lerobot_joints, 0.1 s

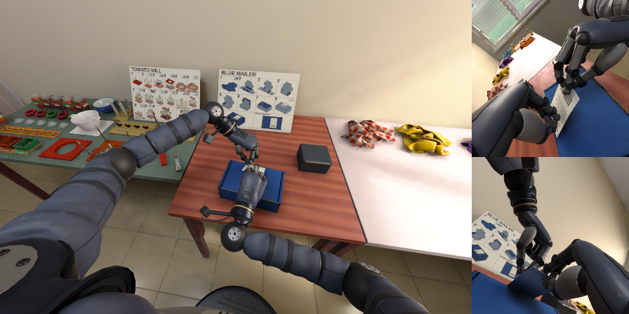R joints 35 6 -86 99 -64 -92 87, 501 69 143, 88 -5 -48, 47 -7 88, 0, tips 15 41 124, 25 51 126, 5 52 125, -10 43 56, -22 42 51. L joints 61 35 -60 79 102 -70 -58, 563 99 126, -1 -14 -99, 0 99 -14, 0, tips 14 -41 123, 23 -49 125, 6 -50 126, -10 -41 60, -21 -40 54. Torso joints 704. Base. Camera 127 22 616, 66 19 -73, 28 -96 0
{"right_j1.pos": 34.7, "right_j2.pos": 6.0, "right_j3.pos": -85.8, "right_j4.pos": 99.1, "right_j5.pos": -63.6, "right_j6.pos": -92.1, "right_j7.pos": 86.8, "right_grip.pos": 0, "right_thumb_x.pos": 14.9, "right_thumb_y.pos": 40.6, "right_thumb_z.pos": 123.6, "right_index_x.pos": 24.8, "right_index_y.pos": 50.5, "right_index_z.pos": 125.7, "right_middle_x.pos": 5.2, "right_middle_y.pos": 51.7, "right_middle_z.pos": 124.7, "right_ring_x.pos": -10.1, "right_ring_y.pos": 43.3, "right_ring_z.pos": 55.6, "right_little_x.pos": -22.0, "right_little_y.pos": 41.8, "right_little_z.pos": 50.7, "left_j1.pos": 60.9, "left_j2.pos": 34.9, "left_j3.pos": -60.2, "left_j4.pos": 79.2, "left_j5.pos": 102.0, "left_j6.pos": -70.4, "left_j7.pos": -58.0, "left_grip.pos": 0, "left_thumb_x.pos": 13.6, "left_thumb_y.pos": -41.4, "left_thumb_z.pos": 122.7, "left_index_x.pos": 23.4, "left_index_y.pos": -49.5, "left_index_z.pos": 124.9, "left_middle_x.pos": 6.0, "left_middle_y.pos": -50.3, "left_middle_z.pos": 125.6, "left_ring_x.pos": -10.0, "left_ring_y.pos": -41.5, "left_ring_z.pos": 60.2, "left_little_x.pos": -21.3, "left_little_y.pos": -40.3, "left_little_z.pos": 54.3, "t1.pos": 704.1, "forward.pos": 0.0, "left.pos": 0.0, "turn_left.pos": 0.0}

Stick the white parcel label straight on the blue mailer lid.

{"right_j1.pos": 33.6, "right_j2.pos": 6.2, "right_j3.pos": -86.1, "right_j4.pos": 99.8, "right_j5.pos": -60.9, "right_j6.pos": -92.6, "right_j7.pos": 86.4, "right_grip.pos": 0, "right_thumb_x.pos": 16.2, "right_thumb_y.pos": 54.0, "right_thumb_z.pos": 118.6, "right_index_x.pos": 21.4, "right_index_y.pos": 42.0, "right_index_z.pos": 121.8, "right_middle_x.pos": 5.1, "right_middle_y.pos": 44.1, "right_middle_z.pos": 120.8, "right_ring_x.pos": -10.2, "right_ring_y.pos": 43.6, "right_ring_z.pos": 55.3, "right_little_x.pos": -21.3, "right_little_y.pos": 41.0, "right_little_z.pos": 51.3, "left_j1.pos": 61.3, "left_j2.pos": 31.9, "left_j3.pos": -62.8, "left_j4.pos": 78.5, "left_j5.pos": 100.7, "left_j6.pos": -67.4, "left_j7.pos": -56.4, "left_grip.pos": 0, "left_thumb_x.pos": 12.8, "left_thumb_y.pos": -43.2, "left_thumb_z.pos": 122.6, "left_index_x.pos": 23.0, "left_index_y.pos": -48.2, "left_index_z.pos": 124.4, "left_middle_x.pos": 5.8, "left_middle_y.pos": -48.2, "left_middle_z.pos": 124.6, "left_ring_x.pos": -10.1, "left_ring_y.pos": -41.5, "left_ring_z.pos": 60.3, "left_little_x.pos": -20.9, "left_little_y.pos": -40.3, "left_little_z.pos": 54.3, "t1.pos": 704.5, "forward.pos": 0.0, "left.pos": 0.0, "turn_left.pos": 0.0}
